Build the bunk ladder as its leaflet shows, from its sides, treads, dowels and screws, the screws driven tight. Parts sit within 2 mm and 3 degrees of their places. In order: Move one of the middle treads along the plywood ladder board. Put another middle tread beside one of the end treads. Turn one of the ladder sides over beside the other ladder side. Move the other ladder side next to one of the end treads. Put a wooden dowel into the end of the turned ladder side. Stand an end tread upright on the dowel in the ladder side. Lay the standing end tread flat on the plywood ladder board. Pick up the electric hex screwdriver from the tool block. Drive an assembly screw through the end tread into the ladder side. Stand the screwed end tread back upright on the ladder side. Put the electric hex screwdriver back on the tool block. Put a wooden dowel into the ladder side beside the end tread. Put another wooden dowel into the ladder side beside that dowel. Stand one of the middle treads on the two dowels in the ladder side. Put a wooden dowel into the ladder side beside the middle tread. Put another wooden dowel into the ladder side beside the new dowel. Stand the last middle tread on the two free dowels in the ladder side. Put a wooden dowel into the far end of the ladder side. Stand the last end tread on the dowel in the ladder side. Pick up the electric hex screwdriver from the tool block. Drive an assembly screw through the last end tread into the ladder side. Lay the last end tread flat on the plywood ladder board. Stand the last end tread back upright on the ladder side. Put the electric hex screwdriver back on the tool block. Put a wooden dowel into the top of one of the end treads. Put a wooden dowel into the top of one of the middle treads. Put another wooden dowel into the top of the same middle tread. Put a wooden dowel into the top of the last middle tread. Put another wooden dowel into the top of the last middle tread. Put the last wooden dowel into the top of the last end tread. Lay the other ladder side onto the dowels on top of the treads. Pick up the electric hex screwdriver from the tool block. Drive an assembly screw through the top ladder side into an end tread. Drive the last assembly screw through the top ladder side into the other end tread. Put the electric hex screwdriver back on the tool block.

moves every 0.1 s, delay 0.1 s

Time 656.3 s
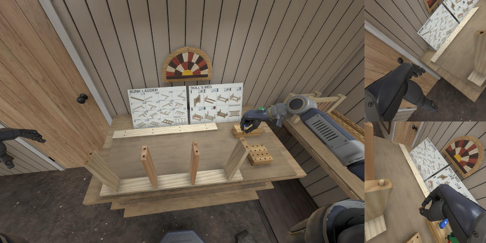C546 R574621356495600500429497571000t515538625i516556625m506544567r490542560l478540554e623579268 L358609315500600500477500403094t515508624i521398626m504399625r488398621l472400605e382599236 E496545

R461469485500499499500e500479510
R461471482500499499500e499479510
R460473479500499499500e499480509
R460476476500499498500e498478510
R460479474500499498500e497478512
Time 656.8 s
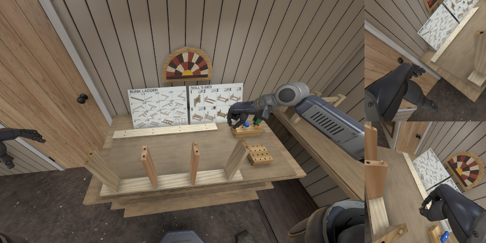C546 R552606347498600500428499569000t515538625i516556625m506544567r490542560l478540554e623567272 L358609315500600500477500403094t515508624i521398626m504399625r488398621l472400605e382599236 E496545

R460481472500499498500t502506498i500495499m500500501e494477514
R460485470500499498500t502505498e493479515
R461488468t502506498e490478516
R461493467500500499500i501493498m500500499
R462498467t500507498i501492497r499500499
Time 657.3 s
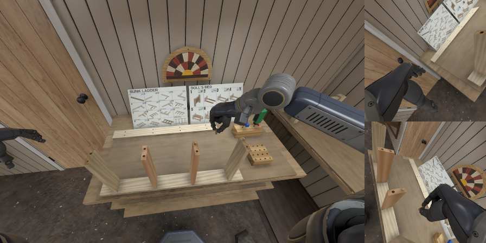C546 R531598331502600500427501568000t516538624i516557626m506544568r490542560l478540554e618555280 L358609315500600500477500403094t515508624i521398626m504399625r488398621l472400605e382599236 E496545

R466504470500500501500m500500498l500501499e485501524
R472509476500500502500m500500498r500501498e486511523
R482511484500501502500t501508498l500501498
R492509492t501506499i501495499l501500499
R498505497t501505499i501496499m500500501r500499501l501499501
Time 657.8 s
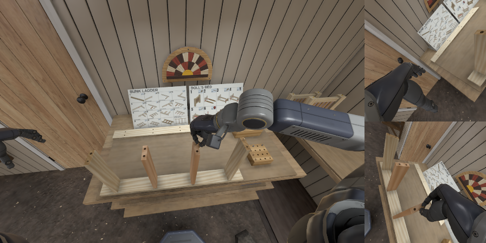C546 R516601319501600500427500569000t515538625i516556625m506544566r490542558l478541553e613556290 L358609315500600500477500403094t515508624i521398626m504399625r488398621l472400605e382599236 E496545

R501502498
Rt500505498m500500502r500499502
Ri500495498l500500501
hold
hold
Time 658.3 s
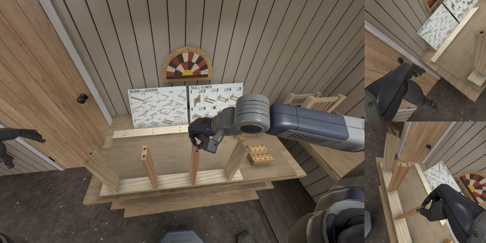C546 R515602319500600500427500569000t515538624i516557626m506544567r490541560l479540554e612556290 L358609315500600500477500403094t515508624i521398626m504399625r488398621l472400605e382599236 E496545

hold
hold
hold
R502500499
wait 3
R502503498502500502500
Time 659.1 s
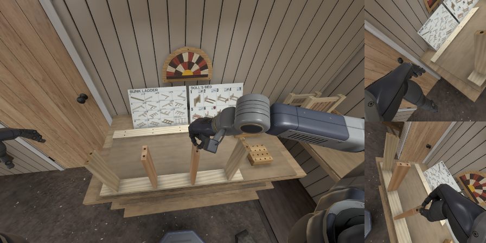C546 R515602319500600500427500569000t515538624i516557626m506544568r490541560l478540554e613556290 L358609315500600500477500403094t515508624i521398626m504399625r488398621l472400605e382599236 E496545

R503505497504500504500
R502505497503500504500
R502505498
R501504499
R500504499
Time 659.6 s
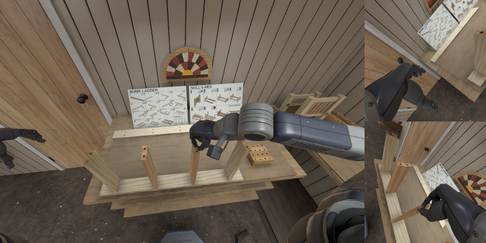C546 R516605319496600504428494569000t515538624i516557626m506544568r490541560l478540554e615561287 L358609315500600500477500403094t515508624i521398626m504399625r488398621l472400605e382599236 E496545

hold
hold
hold
Rt500503499i501496499
Rt500501500i500499500
Rt500499500i500501500
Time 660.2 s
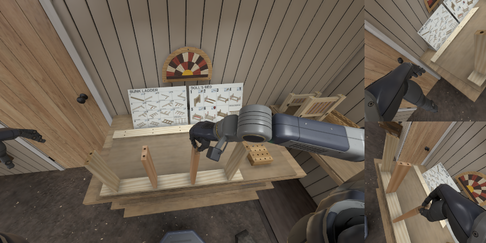C546 R515606318496600504428494569000t515538624i516557626m506544568r490541560l478540554e615561287 L358609315500600500477500403094t515508624i521398626m504399625r488398621l472400605e382599236 E496545

Rt500498500i500502500
Rt500497500i499503500
Rt500496500i499505500
Rt500495500m500500502r500500502l500500502
Rm500499504r500499504l500499504
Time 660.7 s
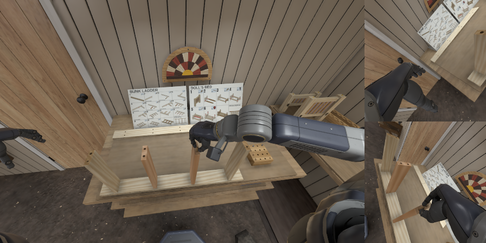C546 R515606318496600504428495569004t515534625i515561626m506544568r490541560l478540554e615561287 L358609315500600500477500403094t515508624i521398626m504399625r488398621l472400605e382599236 E496545

Rm500499505r500499505
Rr500499503
Rt500499500m500500502r500500502l501500501
Rm500501502l501500501
hold
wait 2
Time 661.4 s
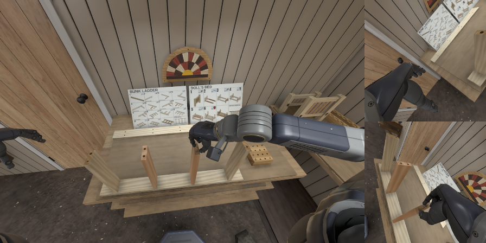C546 R515606318496600504428495569008t515530624i515563626m507544574r490540566l479539559e615561287 L358609315500600500477500403094t515508624i521398626m504399625r488398621l472400605e382599236 E496545

R501497499
R501493499
R501492499498500498500
R500492500497500496500
R497494503498500497500
R494497505
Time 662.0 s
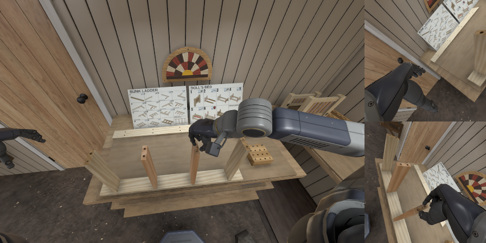C546 R515602319500600501427499569008t515530624i515563626m507544574r490540566l479539559e612557290 L358609315500600500477500403094t515508624i521398626m504399625r488398621l472400605e382599236 E496545

R494500505
R495501504
R498504503500500500500e496497504
R500508500e498501502
R501511498e499505501
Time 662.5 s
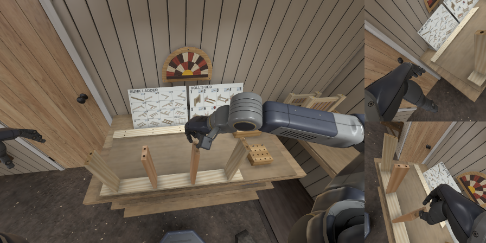C546 R512604322500600501427500569008t515530624i515563626m507544574r490540566l479539559e610556293 L358609315500600500477500403094t515508624i521398626m504399625r488398621l472400605e382599236 E496545

R502514498
R502516499
R502518499
R502520499t502499501
R502522500
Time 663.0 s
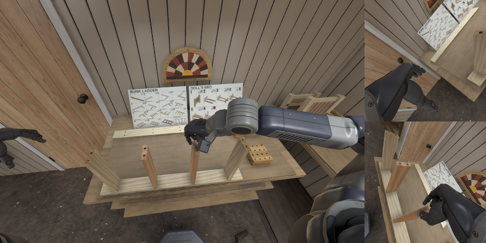C545 R512607322500600501427499569007t513532623i515563626m507544574r490540566l479539559e610559295 L358609316500600500477500403094t515508624i521398626m504399625r488398621l472400605e382599237 E496545

R502520500t503498502
Rt504497502
hold
Rt506495503
hold
Rt507495503
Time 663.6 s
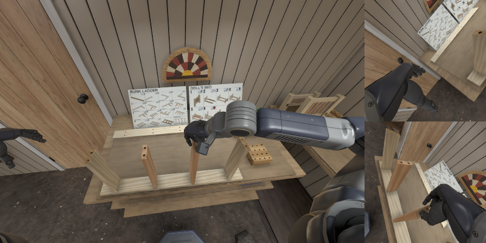C545 R512608322501600501427500569006t513533623i515563626m507544574r490540566l479539559e609559295 L358609316500600500477501403094t515508624i521398626m504399625r488398621l472400605e382599238 E496545

Rt507494503
R502513501t508494503
R502508500t508493503
R503499500499500501500
R505491501e505496494
R511488509499499501500e507497491
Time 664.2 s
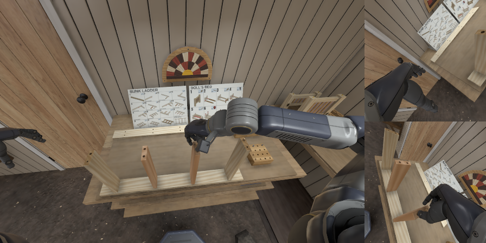C546 R513606321501600499427501569012t520527626i515563626m507544574r490540566l479539559e610557292 L358609315500600500477500403094t515508624i521398626m504399625r488398621l472400605e382599236 E496545

R519491518498499500500t497502499e510502489
R528500528497499500500t495504498e510511488
R533507534497499500500t495504498e510516488
R537512536497498500500e508517488
R538514534497498499500e508514490
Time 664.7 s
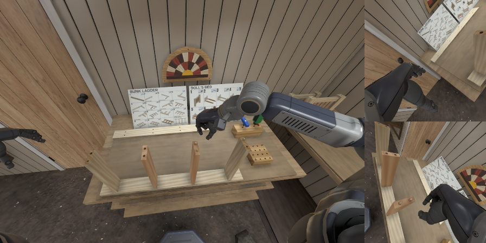C546 R527607337501600494426505567008t516530625i515563626m507544574r490540566l479539559e615563287 L358609315500600500477500403094t515508624i521398626m504399625r488398621l472400605e382599236 E496545

R539516530499498499500e506517490
R539517526500498500500e506518490 Le500500501
R541520523e505517490
R542522521501499500500e504519490
R541523518502499500500e504519488
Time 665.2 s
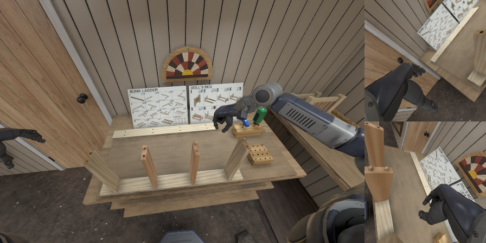C546 R549617352501600493424506564008t515530624i515563626m507544574r490540566l479539559e618572281 L358609315500600500477500403094t515508624i521398626m504399625r488398621l472400605e382599236 E496545

R541526516502500500500e503518489
R540528514502501501500e502519489
R540529511502501501500e501520489
R539531509502502500500e500520489
R538532508503502500500e499518491
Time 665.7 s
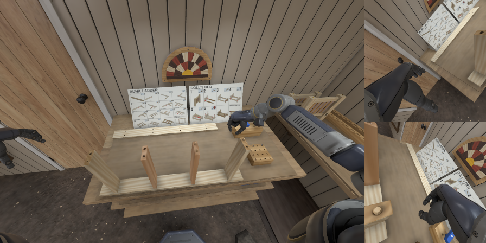C546 R570632359500600496425503566008t515530624i515563626m507544574r490540566l479539559e619583274 L358609315500600500477500403094t515508624i521398626m504399625r488398621l472400605e382599236 E496545

R538534506502503500500
R538535505502503500500
R536536504502503500500
R536537502501504500500
R535537501501504500500e493515500
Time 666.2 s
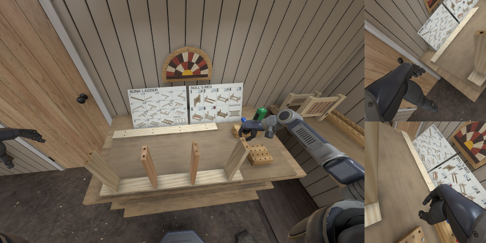C546 R590652363499600499429500570008t515530624i515563626m507544574r490540566l479539559e617594271 L358609315500600500477500403094t515508624i521398626m504399625r488398621l472400605e382599236 E496545

R534537500501504499500e493512502
R533536500501503499500e491512505
R530533499501503499500e490512507
R522524499e492508506
R513515499501501499500
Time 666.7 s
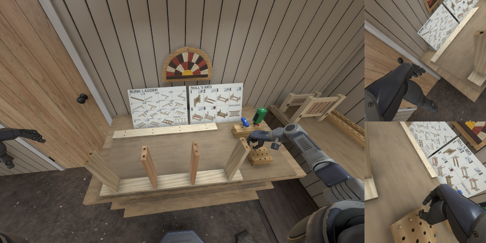C546 R607671363500600500433500574008t515530624i515563626m507544574r490540566l479539559e612600273 L358609315500600500477500403094t515508624i521398626m504399625r488398621l472400605e382599236 E496545

R506506499
hold
hold
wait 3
R499499499
hold
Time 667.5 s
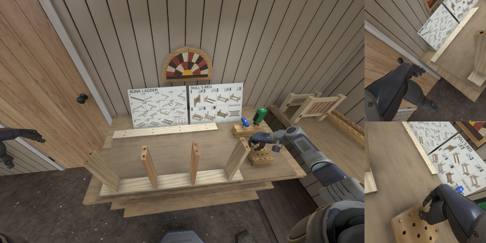C546 R608672363500600500433500574008t515530624i515563626m507544574r490540566l479539559e612601273 L358609315500600500477500403094t515508624i521398626m504399625r488398621l472400605e382599236 E496545

hold
hold
R500506499
R500512499499501500500
R499514499
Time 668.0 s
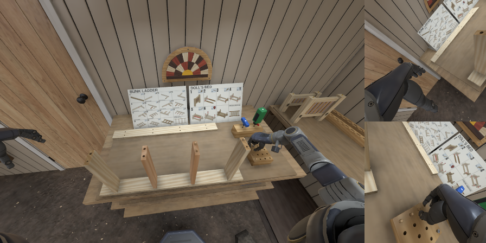C546 R608675363500600500434500575008t515530624i515563626m507544574r490540566l479539559e611602274 L358609315500600500477500403094t515508624i521398626m504399625r488398621l472400605e382599236 E496545

R500511499
R501506498
hold
hold
Rt500505500i501494500
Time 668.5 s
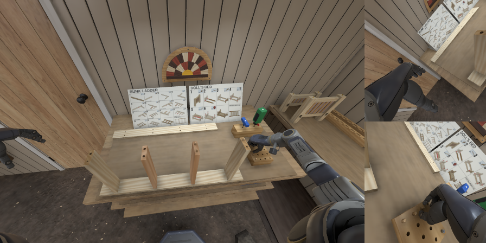C546 R608678363500600500434500575008t515530624i515563626m507544574r490540566l479539559e610603275 L358609315500600500477500403094t515508624i521398626m504399625r488398621l472400605e382599236 E496545

hold
Rt500505500i501493500
Rt500505500i501492500
Rt500505500i501492499
Rt500505500
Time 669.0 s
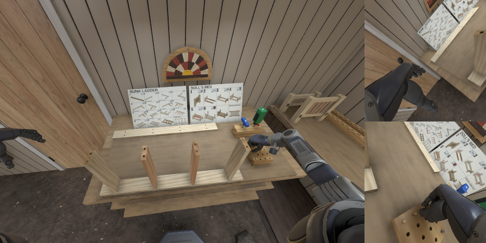C546 R608677363500600500434500575000t515536625i516556627m507544574r490540566l479539559e610603275 L358609315500600500477500403094t515508624i521398626m504399625r488398621l472400605e382599236 E496545

Rt500504498i501494498
Rt501508497i502490497m500500497r500500498l500500498
Rr500500497
Rt501509497m500500497l500500497
Ri501490497m500500497r500500497
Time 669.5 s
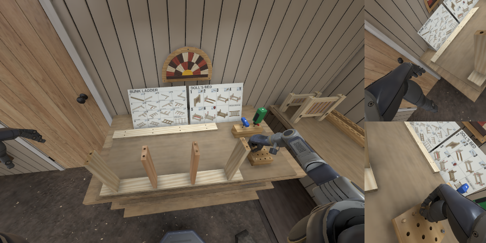C546 R608677363500600500434500575000t515537625i517555626m507544572r490540563l479539557e610603275 L358609315500600500477500403094t515508624i521398626m504399625r488398621l472400605e382599236 E496545

R500500499m500500497r500500497l501501498
R500498499m500500497l501501498
R500494499m500500497r500500497l500501498
R500488499
R501482499m500500497r499501498l500500498
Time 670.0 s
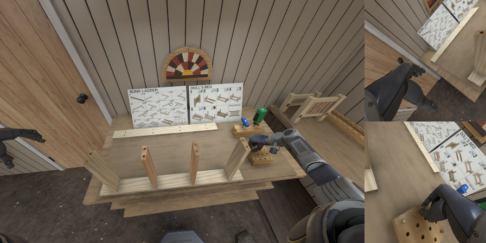C546 R607674363500600500434501575000t515537624i516555626m507544567r491540559l479541554e611602274 L358609315500600500477500403094t515508624i521398626m504399625r488398621l472400605e382599236 E496545

R501478499
R499475499e509488496
R494473498500499502500r500501499l500501499e509487496
R486470498499498503500
R475470497497498504500
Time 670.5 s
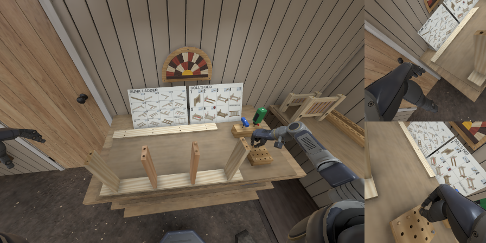C546 R605662363498600499433500574000t515537624i516555626m507544565r490542558l478541552e615597271 L358609315500600500477500403094t515508624i521398626m504399625r488398621l472400605e382599236 E496545

R464469496497497505500
R458468496497497505500e505489501
R456468496497497504500e504487504
R455469497498497503500e502488506
R454470497499498503500e501489508
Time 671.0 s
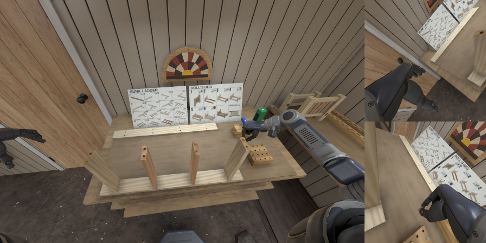C546 R580643361491599493429498570000t515537624i516555626m507544565r490542558l478541552e618591272 L358609315500600500477500403094t515508624i521398626m504399625r488398621l472400605e382600236 E496545

R454471496499498502500e501488509
R454471495e500487511
R454471494e499486513
R454472493500499500500e498485514
R454473491e497484515
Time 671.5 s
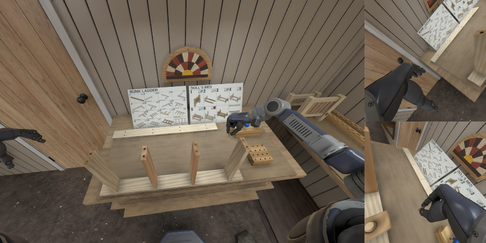C546 R557629358491599492427498569000t515537624i516555626m507544565r490542558l478541552e618583277 L358609315500600500477500403094t515508624i521398626m504399625r488398621l472400605e382599236 E496545

R455474490e495483517
R455475488501500499500
R454475487501500498500
R454475485501500498500e489479522
R455477484501500498500e487475523
